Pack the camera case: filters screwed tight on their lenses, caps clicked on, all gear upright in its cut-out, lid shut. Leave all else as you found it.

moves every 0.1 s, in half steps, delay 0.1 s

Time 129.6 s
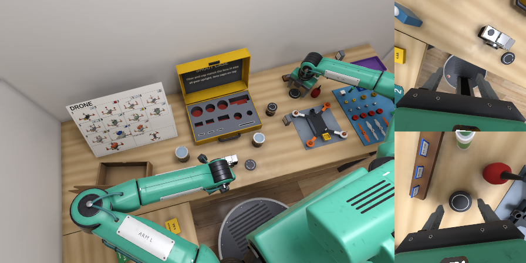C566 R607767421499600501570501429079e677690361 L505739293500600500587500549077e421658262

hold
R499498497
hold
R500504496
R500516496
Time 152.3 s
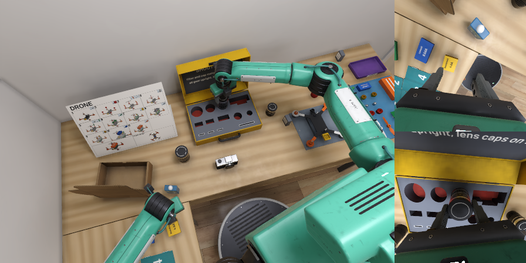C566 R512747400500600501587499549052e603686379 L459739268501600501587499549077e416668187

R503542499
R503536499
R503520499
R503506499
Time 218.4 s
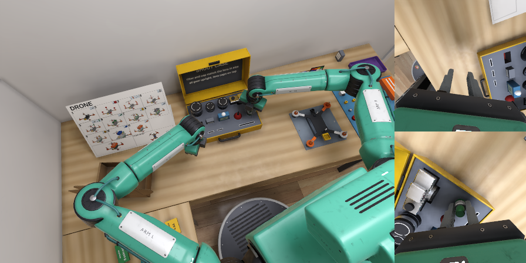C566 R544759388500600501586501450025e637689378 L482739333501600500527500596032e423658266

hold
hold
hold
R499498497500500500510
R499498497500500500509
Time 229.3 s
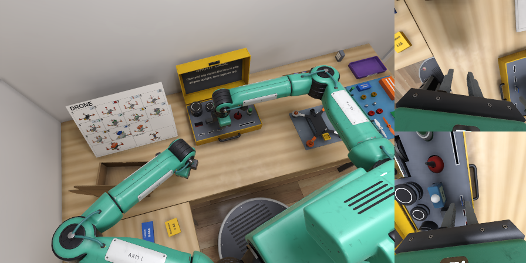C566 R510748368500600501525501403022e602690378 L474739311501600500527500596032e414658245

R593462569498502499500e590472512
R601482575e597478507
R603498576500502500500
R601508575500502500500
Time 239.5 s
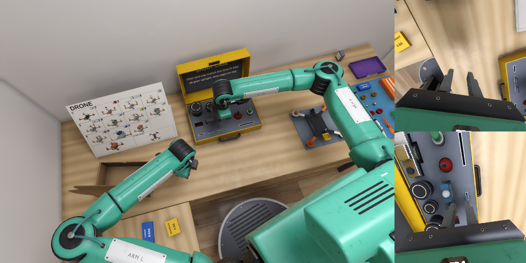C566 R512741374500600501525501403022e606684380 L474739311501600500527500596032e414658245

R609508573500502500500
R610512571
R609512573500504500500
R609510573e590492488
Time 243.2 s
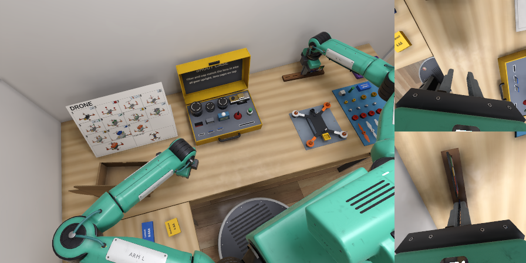C566 R621767449500600500518500402001e665687369 L475739311501600500527500596032e415658245

hold
hold
R499482497
R499466497
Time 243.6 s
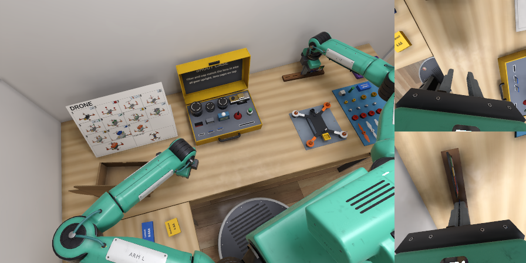C566 R621767449500600500518500402001e665687369 L475739311501600500527500596032e415658245

R497450496
R487442489
R458444471
R426450451
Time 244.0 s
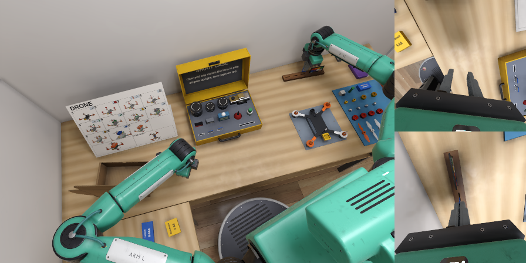C566 R620757448500600500518500402001e667684368 L475739311501600500527500596032e415658245

R406462437
R397472433
R394478429500498500500e473494516
R394482429
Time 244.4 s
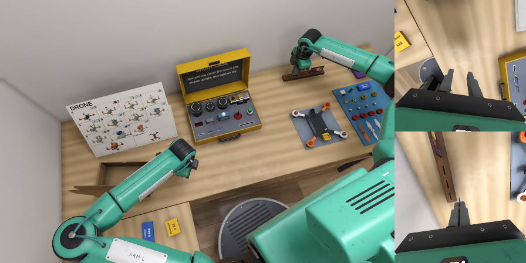C566 R600750435500600501518501402001e667682369 L475739311501600500527500596032e415658245

R394484429499498502500
R394484429
R393482431500498500500
R395484432500498500500
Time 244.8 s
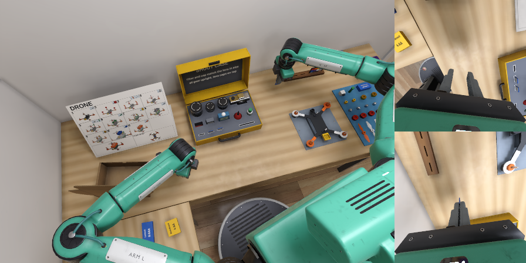C566 R578747420500600501519501402001e660682372 L475739311501600500527500596032e415658245

R396484430e433502523
R397484428500498500500e429496523
R396484430500496500500
R395484432
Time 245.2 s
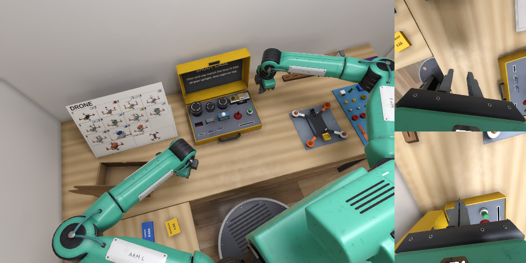C566 R556744406500600501521501402001e647681377 L475739311501600500527500596032e415658245

R396484430499498502500
R396484430499498502500
R396484430500496500500
R396484430
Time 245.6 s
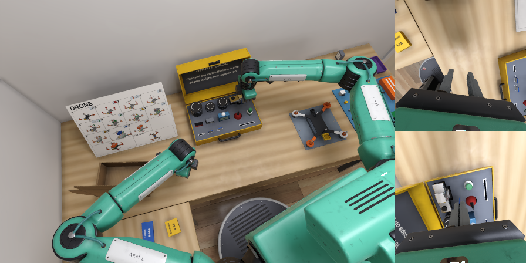C566 R533741392500600501523501403001e629682380 L475739311501600500527500596032e414658245

R396484430500498500500
R395484432499498502500
R398488431
R400494432
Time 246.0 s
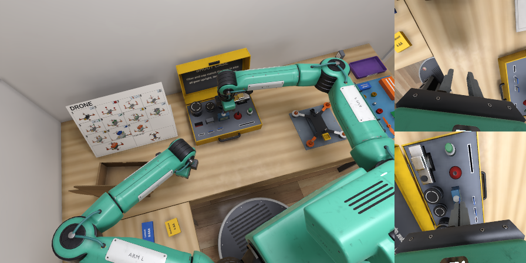C566 R511738377500600501524501403001e608682380 L474739311501600500527500596032e414658245

R399510434
R404528436502498501500
R425552448
R450566465
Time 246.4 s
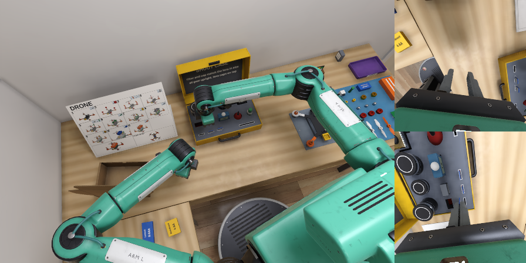C566 R490742363500600501525501403001e585684375 L474739311501600500527500596032e415658245

R479560483
R496542494
R503520499
hold
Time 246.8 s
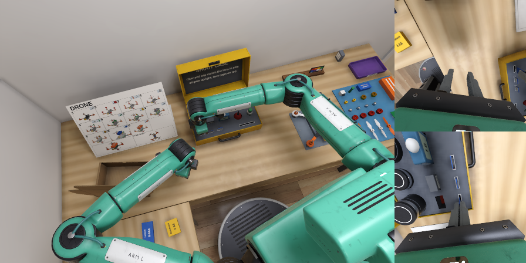C566 R485753360500600501525501403001e578690371 L474739311501600500527500596032e415658245

hold
hold
hold
R504498502
R505498503
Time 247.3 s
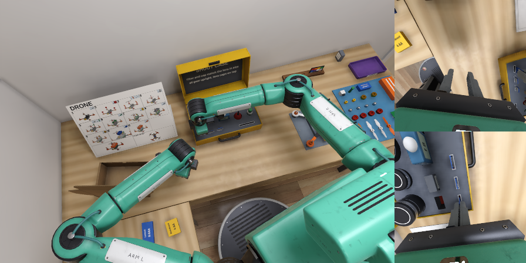C566 R485753360500600501525501403001e578691370 L474739311501600500527500596032e415658245

R506498501
hold
hold
hold
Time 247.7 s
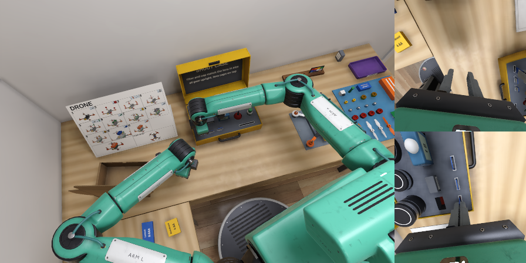C566 R486753361500600501525501403001e579691371 L474739311501600500527500596032e415658245

R503506499
R503514499
R503520499
R503520499
R503520499
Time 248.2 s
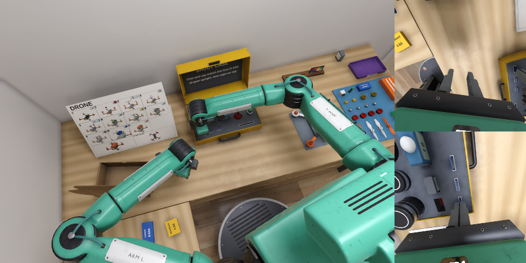C566 R486756361500600501525501403001e579692370 L474739311501600500527500596032e414658245

R503516499
R503508499
R503502499
hold
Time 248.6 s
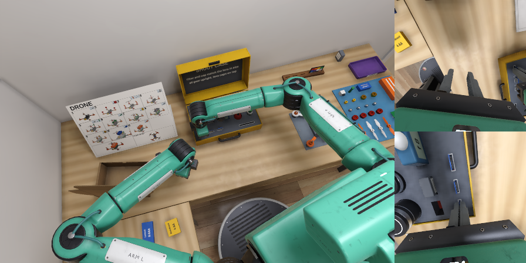C566 R486760361500600501525501403001e579694370 L474739311501600500527500596032e414658245

hold
R503498499498500499512
hold
R503498499500500500500
hold
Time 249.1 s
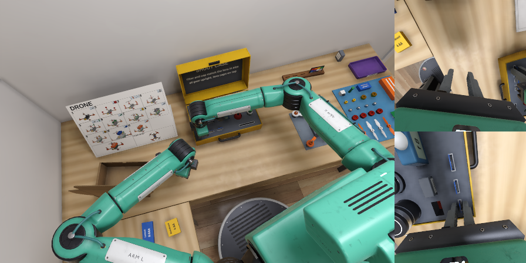C566 R486760361500600500525500403013e578694370 L474739311501600500527500596032e414658245

R503488499
R503472499
R514452507500500500510
R537436520
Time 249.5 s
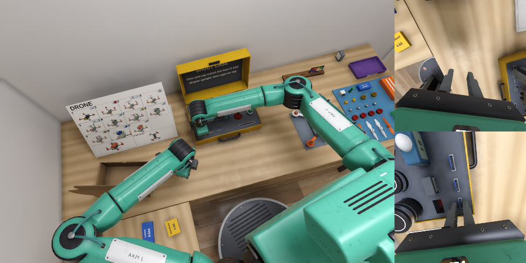C566 R486756361500600501525501403013e578693370 L474739311501600500527500596032e414658245

R564436537
R592452553
R608472561
R613484565500502500500
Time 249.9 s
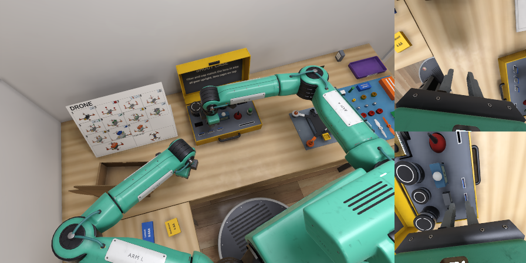C566 R501745370500600501525501403023e591686376 L474739311501600500527500596032e415658245

R614492564
R614496564498502499500
R614498564
R611498564500502500500
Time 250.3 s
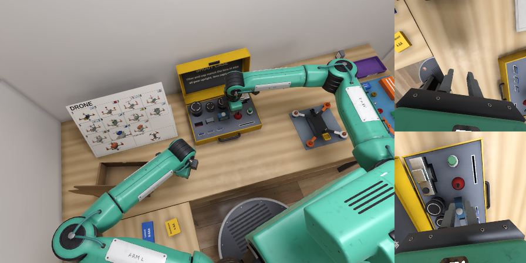C566 R524744384500600500524500403023e615685380 L474739311501600500527500596032e414658245

R611496564e598486494
R611496564500502500500
R613496565
R614500564500502500500
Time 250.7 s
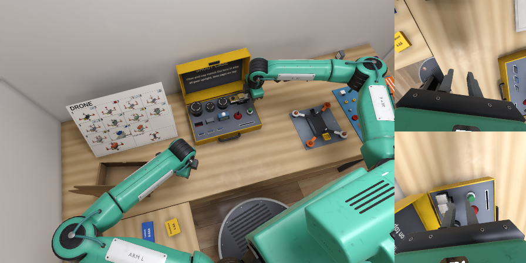C566 R547743398499600500523501403023e637682379 L475739311501600500527500596032e414658245

R611498564501504498500
R611496564
R611496564500502500500
R611496564500502500500
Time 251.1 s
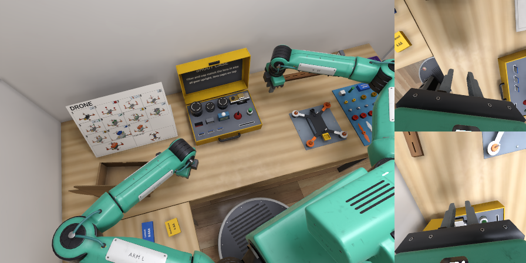C566 R571743412500600500521500402023e655681375 L475739311501600500527500596032e414658245

R611498564500502500500e551486478
R611498564
R611496564501504498500
R610496562
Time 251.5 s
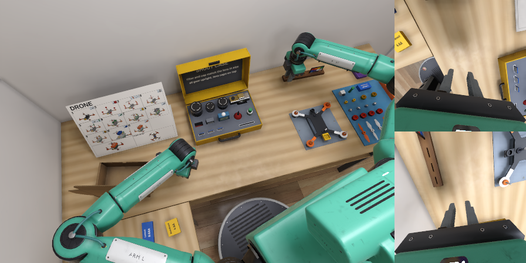C566 R594743426499600500520500402023e667678369 L475739311501600500527500596032e414658245

R612496563
R611498564
R611504564
R607514563502502501500
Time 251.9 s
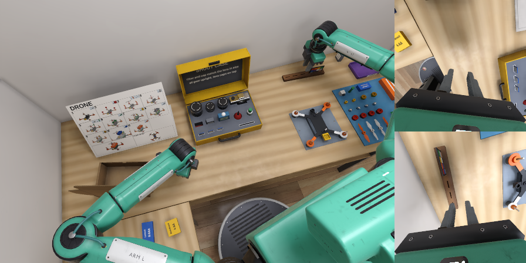C566 R618743440500600500519500402023e674678365 L475739311501600500527500596032e414658245

R597530556
R579550544
R551556529501500498500
R523548511
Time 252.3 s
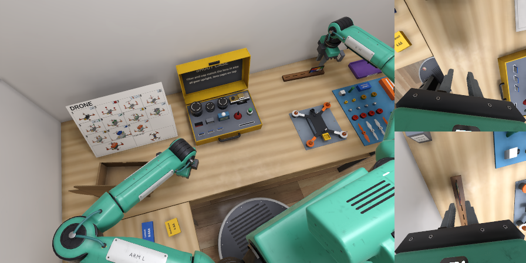C566 R637751451499600500518500402023e673681365 L475739311501600500527500596032e414658245

R504528500
R497510496
hold
hold
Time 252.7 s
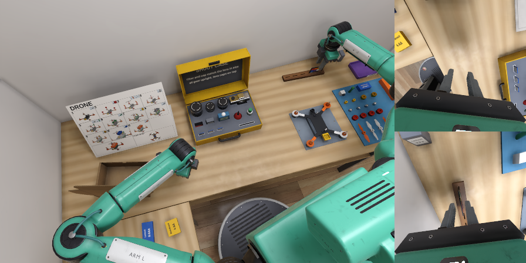C566 R638757452499600500518500402023e672683366 L475739311501600500527500596032e414658245

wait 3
R495496496
R494496495
hold
hold
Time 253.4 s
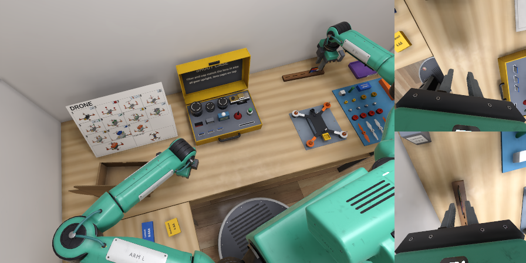C566 R638757452499600500518500402023e672683366 L475739311501600500527500596032e415658245

hold
R502508496
R502518496
R502524496
R499522497
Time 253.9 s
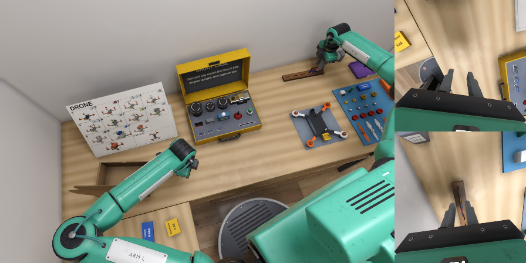C566 R638759452499600500518500402023e671684366 L475739311501600500527500596032e415658245

R499514497
R499508497
hold
hold
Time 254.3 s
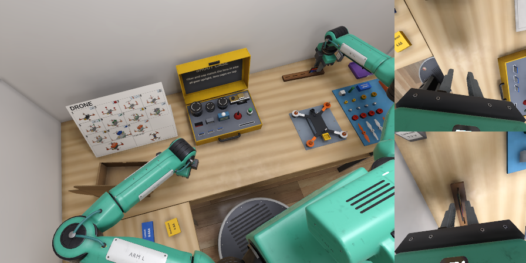C566 R638763452499600500518500402023e671686366 L475739311501600500527500596032e415658245

R499498497500500500477
hold
hold
hold
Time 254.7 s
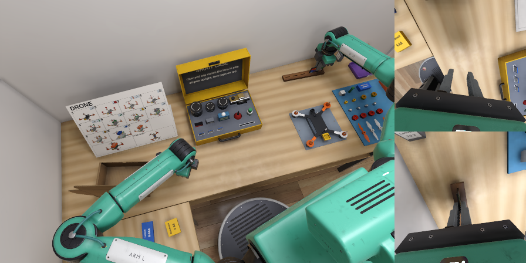C566 R638763452499600500518500402002e670686366 L475739311501600500527500596032e415658245

hold
hold
R501480498e496488505
R500464496
R496448494
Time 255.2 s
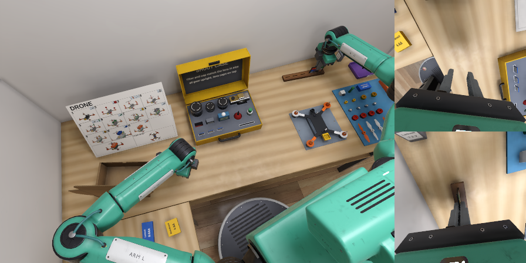C566 R638761452499600500518500402002e670685366 L475739311501600500527500596032e415658245

R488444488
R462444468
R433452446
R412464429500498500500
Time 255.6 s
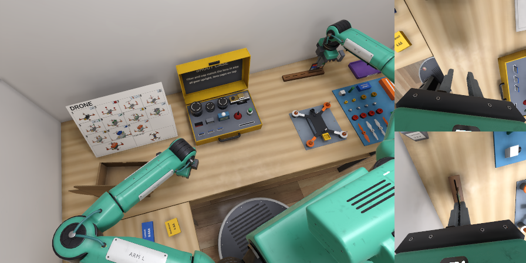C566 R633751448500600500518500402002e674680365 L475739311501600500527500596032e414658245

R404474423
R401480419500498500500
R401484419500498500500
R401486419e483498512
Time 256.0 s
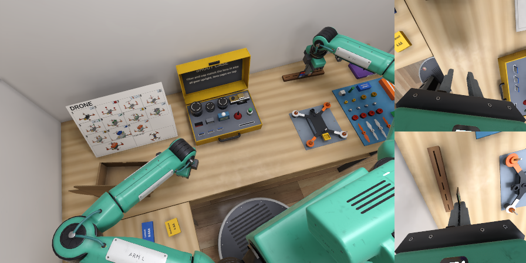C566 R613746432500600501519501402002e677679363 L475739311501600500527500596032e415658245

R401486419497496501500e473498518
R399486420e467498522
R401486419499496502500
R401486419
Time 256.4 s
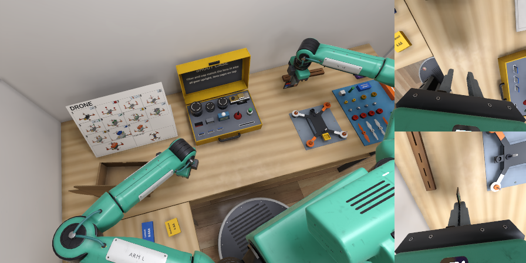C566 R592743415500600500521500402002e673678366 L475739311501600500527500596032e415658245

R403486420500498500500
R403486420498496499500
R402486422
R402488422500498500500
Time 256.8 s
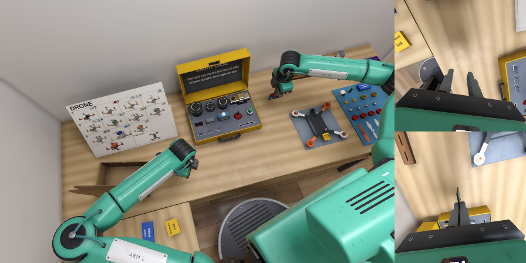C566 R572741399500600500524500403002e663679371 L475739311501600500527500596032e415658245

R403490420e419504530
R403496420499498502500e414506527
R407506422499498502500e411508524
R418528432e416520517
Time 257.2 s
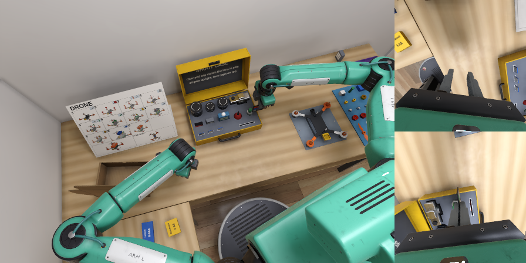C566 R551740382500600500525500403002e647681377 L475739311501600500527500596032e415658245

R435542446e429528510
R465544467
R488534488
R502518496
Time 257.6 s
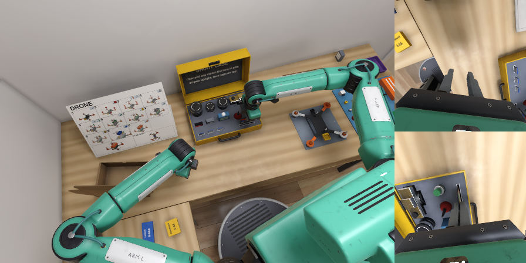C566 R540748373500600500525500403002e633685380 L474739311501600500527500596032e415658245

hold
hold
R500498500
hold
R502500501
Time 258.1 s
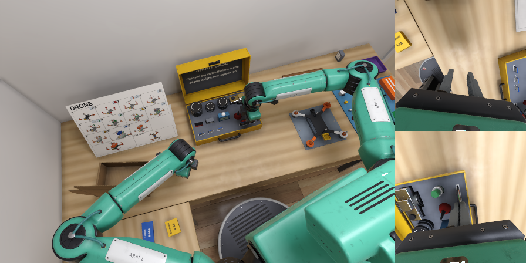C566 R540750373499600500525500403002e633687379 L475739311501600500527500596032e414658245

R502502501
R503510499501498498500
R501514498
R501518498
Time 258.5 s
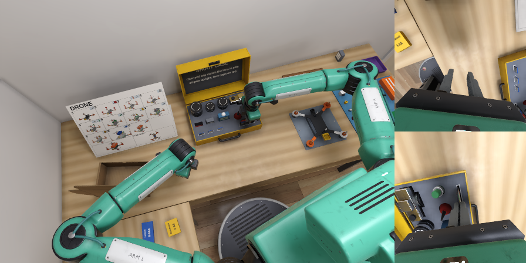C566 R540751373500600500525500403002e633687379 L475739311501600500527500596032e414658245

R501520498
R504532497
R503546499500500500500
R500536500
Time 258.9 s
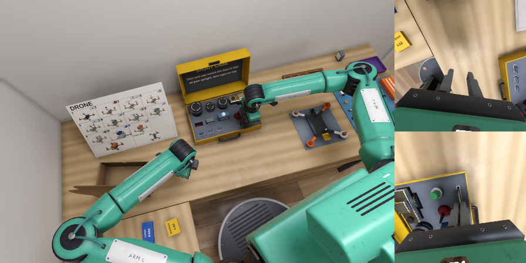C566 R540754373500600501526501403002e633689379 L475739311501600500527500596032e415658245

R501516498
R503506499 L503496495502500501500
L502498496
hold
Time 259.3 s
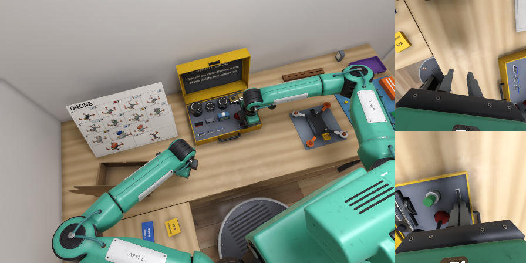C566 R540760373500600501526501403002e632691379 L475739311501600500527500596032e414658245

R501500498
R501500498500500500511
hold
R501498498
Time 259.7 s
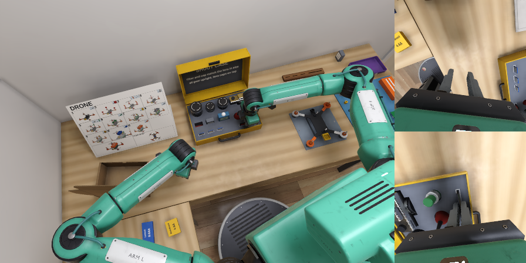C566 R540760373500600501526501403013e632691379 L475739311501600500527500596032e414658245

hold
R501494498
R501484498
R501470498
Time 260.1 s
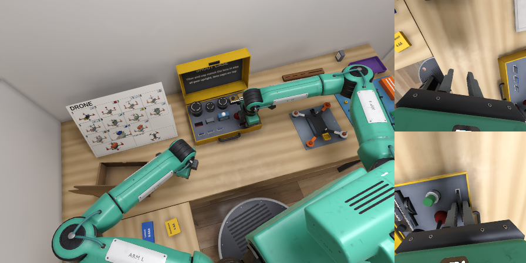C566 R540760373500600501526501403013e632691379 L475739311501600500527500596032e414658245

R503450499
R501434498
R501422498
R501424498
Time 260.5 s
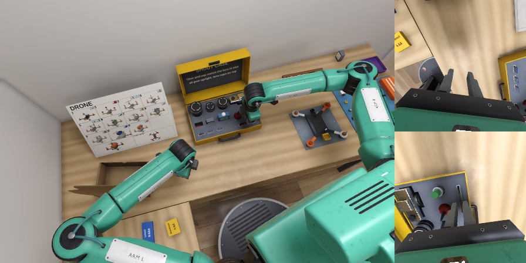C566 R540749373500600501526501403013e633687379 L475739311501600500527500596032e414658245

R501440498
R501462498
R501482498
hold
